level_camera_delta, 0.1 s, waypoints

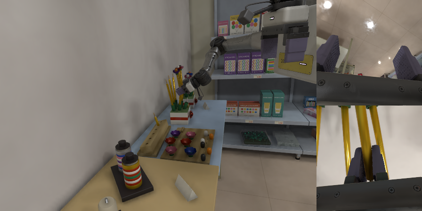R 103 307 1217, -82 48 32, -25 21 -95, 13. L 298 59 507, 0 100 0, -1 0 100, 94. Base. Camera 525, -3 30 95, 100 9 0

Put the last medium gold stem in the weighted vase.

R499505501500501498498 L500500500 B500500500
